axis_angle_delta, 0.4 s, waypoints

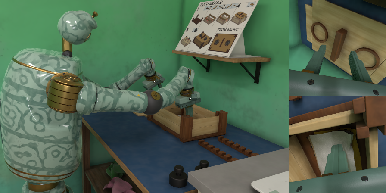R 665 10 903, 20 3 -98, -96 -16 -21, 0. L 629 379 940, 43 32 -84, -86 -15 -49, 47. Base. Camera 91 -1130 1307, 28 93 -23, 96 -29 2

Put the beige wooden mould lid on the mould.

right position: -2.3 -0.7 -4.1; rotation: -0.16 0.99 0.00 9.9; gripper: 0.0
left position: 2.8 4.8 -3.9; rotation: 0.06 0.99 0.09 23.8
